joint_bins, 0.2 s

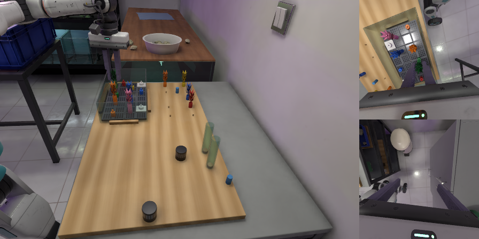R joints -32 126 30 88 121 -85 16, 460 -420 233, 0 0 -100, 0 -100 0, 128. L joints 101 112 -93 117 -90 99 97, 249 533 121, 0 0 -100, -100 -4 0, 22. Torso joints 351. Base. Camera 542 -206 486, -3 81 -59, 100 8 6

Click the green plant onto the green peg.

128 128 128 128 128 128 128 255 127 128 126 128 127 125 128 3 128 128 128 128
